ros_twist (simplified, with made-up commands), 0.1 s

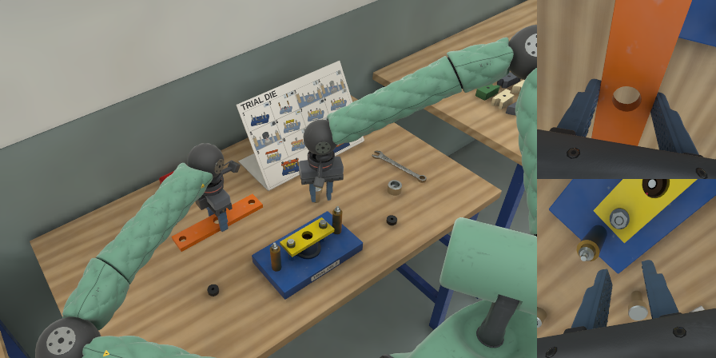R 655 -3 170, 1 -1 -100, 33 94 -1, 32. L 709 282 168, 0 -1 -100, -99 -17 0, 52. Base. Camera -199 480 1147, 68 -27 -68, -42 -91 -7

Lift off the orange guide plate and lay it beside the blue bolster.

right_twist: {linear: {x: -0.118, y: 0.050, z: 0.005}, angular: {x: -0.01, y: -0.01, z: -1.31}}
right_gripper: {position: 0.032}
left_twist: {linear: {x: 0.032, y: 0.079, z: -0.200}, angular: {x: 0.00, y: 0.00, z: 0.00}}
left_gripper: {position: 0.042}
cmd_vel: {linear: {x: 0.000, y: 0.000}, angular: {z: 0.00}}
